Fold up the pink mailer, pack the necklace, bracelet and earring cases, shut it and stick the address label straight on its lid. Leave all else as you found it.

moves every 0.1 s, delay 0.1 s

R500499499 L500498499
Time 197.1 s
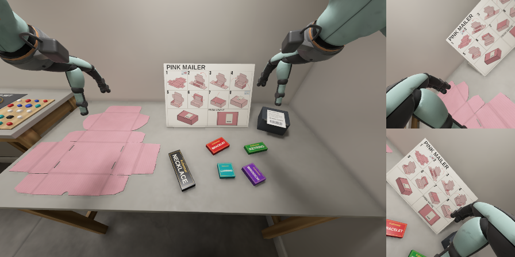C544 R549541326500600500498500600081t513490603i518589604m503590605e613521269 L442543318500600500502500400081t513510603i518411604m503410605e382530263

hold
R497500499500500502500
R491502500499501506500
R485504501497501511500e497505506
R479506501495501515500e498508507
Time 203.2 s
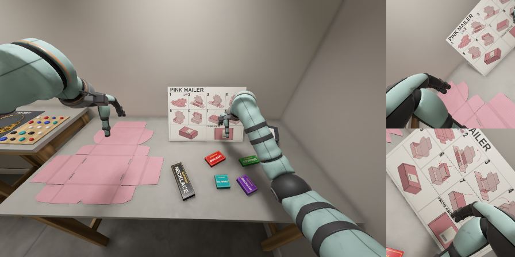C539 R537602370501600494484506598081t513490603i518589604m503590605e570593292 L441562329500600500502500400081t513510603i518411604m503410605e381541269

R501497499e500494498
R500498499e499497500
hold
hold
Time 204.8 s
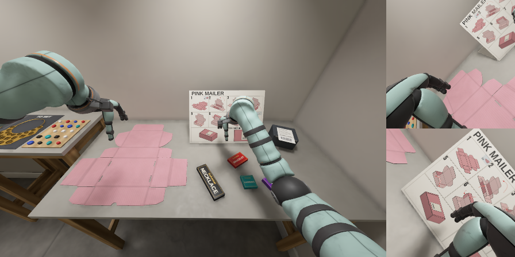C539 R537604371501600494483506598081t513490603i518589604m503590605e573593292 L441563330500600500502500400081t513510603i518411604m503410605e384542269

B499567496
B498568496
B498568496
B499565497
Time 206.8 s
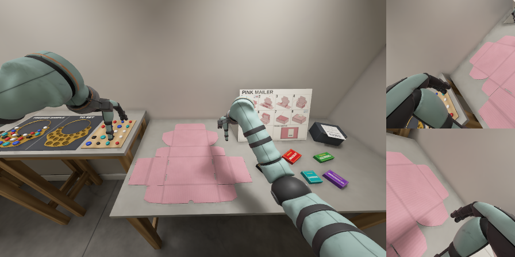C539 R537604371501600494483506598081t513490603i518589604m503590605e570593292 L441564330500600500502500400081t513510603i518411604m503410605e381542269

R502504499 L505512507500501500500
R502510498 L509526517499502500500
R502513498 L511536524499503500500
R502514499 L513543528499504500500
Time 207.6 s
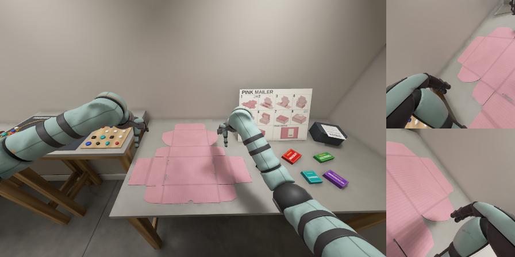C539 R538616370501600494483506598081t513490603i518589604m503590605e571598288 L450595350500600495494495400081t513510603i518411604m503410605e392563281

R502519498 L514545532500503500500
R501518498 L515545532500503501500
R501515499 L514545529500502501500
R501512499 L511544524501502500500
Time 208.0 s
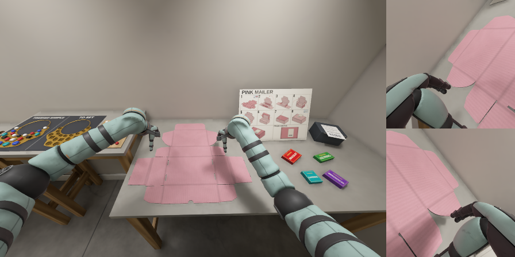C539 R539624370501600494484506598081t513490603i518589604m503590605e572601286 L455613363499600493490493401081t513510603i518411604m503410605e401572286

R500510498 L507538514
R500509498 L503529504
R500505498 L500515500501500500500
hold
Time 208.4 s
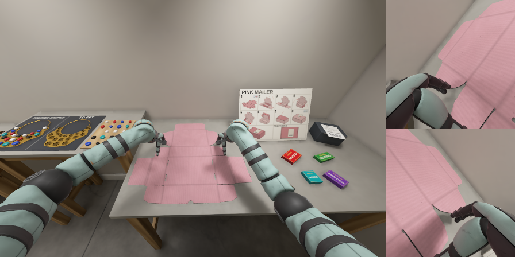C539 R539629370501600494484506598081t513490603i518589604m503590605e572603285 L458629368499600494488494401081t513510603i518411604m503410605e410581288

hold
hold
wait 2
R499498500 L500496498
hold
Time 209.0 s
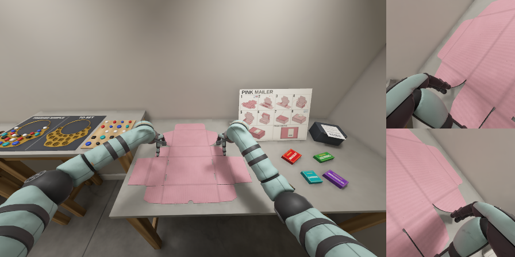C539 R539629370501600494483506598081t513490603i518589604m503590605e572603284 L458629368499600494489494401081t513510603i518411604m503410605e410581288

hold
hold
R500501498 L500501498
R500508498 L500508497
R499511498 L500510498
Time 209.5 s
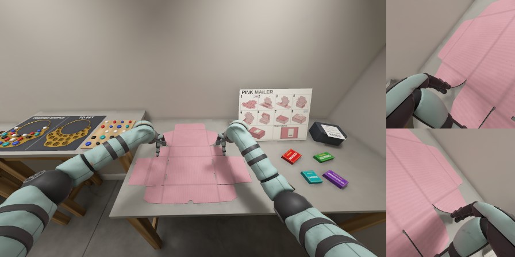C539 R538630370501600494483506598081t513490603i518589604m503590605e572603284 L458630368499600494489494401081t513510603i518411604m503410605e410582288

R499507498 L500503499
hold
L500498498
R501500499 L500500498
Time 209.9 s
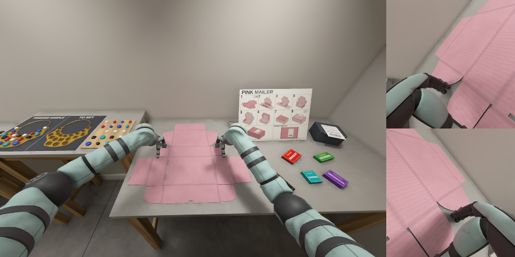C539 R538633370501600494483506598081t513490603i518589604m503590605e572604284 L458632368499600494489494401081t513510603i518411604m503410605e410583288

L500500499
hold
hold
L500500499
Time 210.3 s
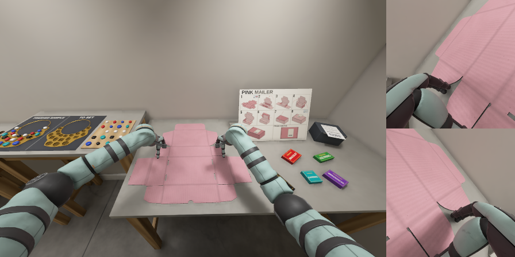C539 R538633370501600494483506598081t513490603i518589604m504590605e572604284 L457633368499600494489494401081t513510603i518411604m503410605e410583288

L500501499
hold
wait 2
L501500499
L501501499
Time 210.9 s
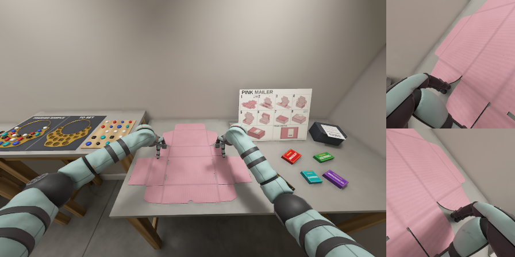C539 R538633370501600494483506598081t513490603i518589604m504590605e572604284 L457633368499600494489494401081t513510603i518411604m503410605e410584288

hold
hold
R500500496m499499501 L500500495
R500500493 L499501491499500500500
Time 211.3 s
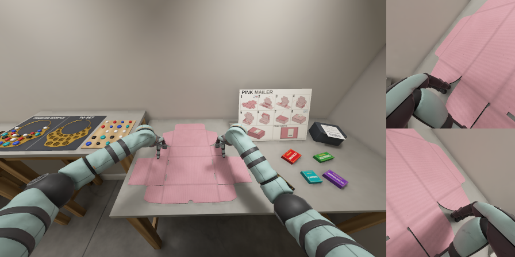C539 R538633370501600494483506598081t513490603i518589604m504590605e572604284 L457634368499600495489495401081t513510603i518411604m503410605e410584288

R499500491 L498500487499499500500
R499500490499499500500m500496501 L498500484499498500500
R498500489499498500500m501495501 L498500484499498500500m500505501
R498500489499497500500m501494501 L498500485499498500500
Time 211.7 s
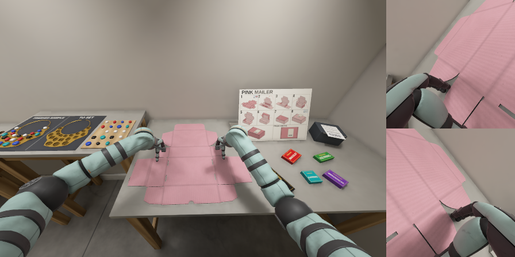C539 R538634367501600495483506598081t513490603i518589604m502593605e573607281 L457634362499600495490495401081t513510603i518410604m503407604e405585284

R498500493m501494501 L499500490m500505502
L500500496m500505501
R500500498m501495501
Lm500506501
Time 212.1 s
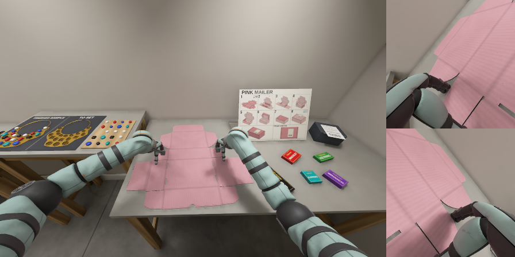C539 R537633365501600495481506598081t513490603i518589604m503590605e573607280 L456634360499600495492495400081t513510603i518410604m503408605e404585284

Rm501495501 B499500500
B491500500
Lm501505502 B477500500
Lm501507502 B462500500
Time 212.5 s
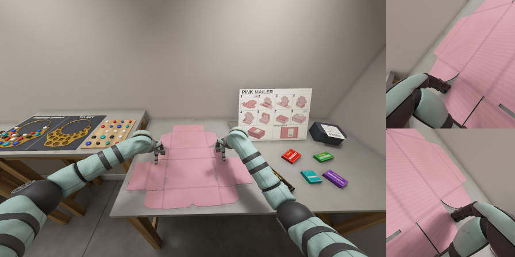C539 R537633364501600495481505598081t513490603i518590604m503593604e574607276 L456634359499600495492495400081t513510603i518410604m503407604e404585280

Rm501491502 Lm501510503 B452500500
Rm501490502 Lm500511502 B448500500
B452500500
Rm500497501 B462500499
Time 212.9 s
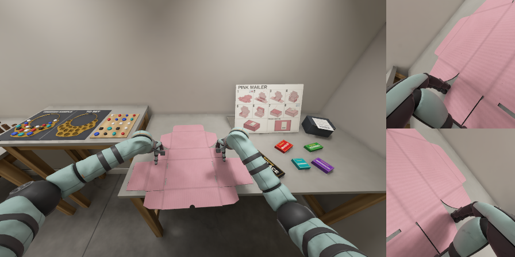C539 R537633364501600495480505598081t513490603i518590604m504587606e574608280 L456633359499600495492495400081t513510603i518410604m504413606e404585284

Rm499504500 Lm500498500 B476500499
Rm499505499 Lm500495499
Rm499505499 Lm500495499
Lm500496499
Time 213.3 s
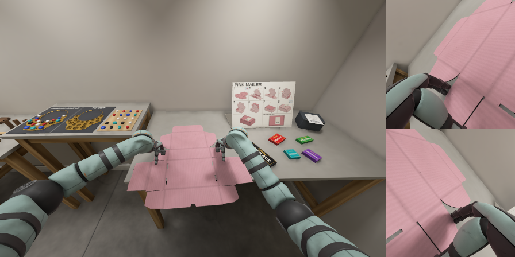C539 R537634366501600494480506598081t513490603i518589604m503588606e573607283 L456634361499600494492494400081t513510603i518411604m503414606e405585286

Rm500504500 Lm500494499
Rm500505500 Lm500492500
Rm500505500
Lm500495500
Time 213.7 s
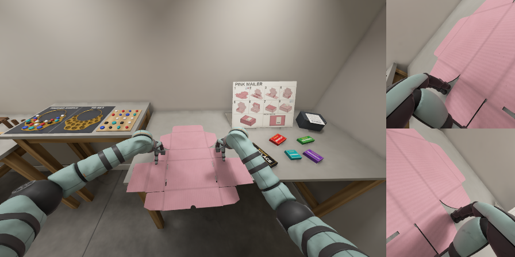C539 R537633365501600494480506598081t513489603i518589604m503589605e573607281 L456634360499600495492495400081t513511603i518411604m504410605e404585284

hold
hold
R500488507500502503500t500504501i500496501m500497500 L503488502500500500500
R501478513499504507500i500495501m500495500 L507479501m500498500
R504478511498507514500t500504501i500495501 L520483490500501500500m500502500
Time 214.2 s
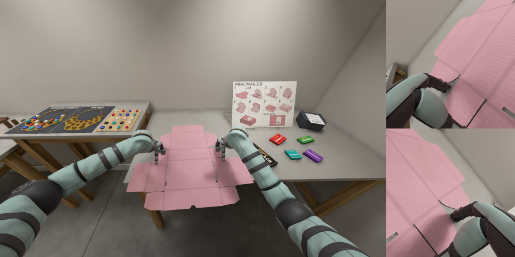C539 R537632366499600494481505598081t513490603i518588605m503590605e573606282 L457632360499600495492495400081t513511603i518411604m504407605e404584284

R506484506497511520500t500506500i500495500m500495500 L535492478501501500500m500503500
R507487505497513523500m500495500 L543497471502501500500m500503500
R507489505497513523500t500503500i500499500m500499500 L545499470501502500500
R506491505497513523500t500512501i500492501m500495500 L545501470500502500500
